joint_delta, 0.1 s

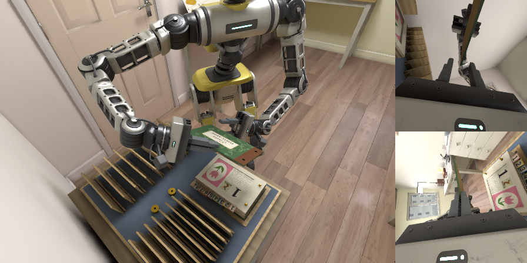R joints 63 74 -74 96 -26 53 -17, 466 -231 223, 25 91 -33, 26 -40 -88, 3. L joints 19 12 -63 86 -9 36 -66, 339 -161 151, 17 -88 44, -26 39 88, 36. Torso joints 386. Base. Camera 804 -340 642, -69 14 -71, 28 96 -7

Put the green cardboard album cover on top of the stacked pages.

R500500500500501500499497 L508482497495497485502500 B500500500
